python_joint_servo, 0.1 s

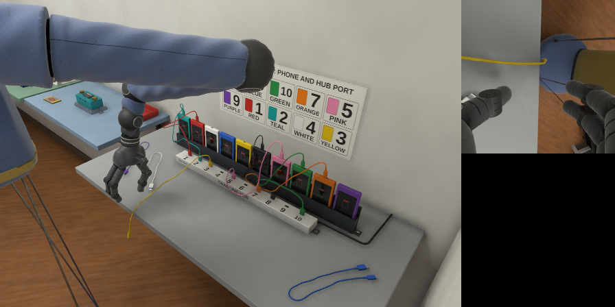R joints 80 23 -116 124 -69 -12 5, 412 -48 915, -21 -3 -98, -98 -6 21, 72, tips 0 -48 176, 15 47 178, -15 47 178. Torso joints 914. Base. Camera 39 -950 1661, 58 61 -54, 73 -69 1
arm.servo_j([1.396, 0.400, -2.024, 2.168, -1.212, -0.210, 0.094])
arm.gripper.move(0.072)
arm.move_thumb(0.000, -0.048, 0.176)
arm.move_index(0.015, 0.047, 0.178)
arm.move_middle(-0.015, 0.047, 0.178)
torso.move(0.914)
base.move(0.000, 0.000, 0.000)

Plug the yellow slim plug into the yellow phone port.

arm.servo_j([1.383, 0.391, -2.039, 2.145, -1.201, -0.193, 0.046])
arm.move_thumb(0.000, -0.049, 0.176)
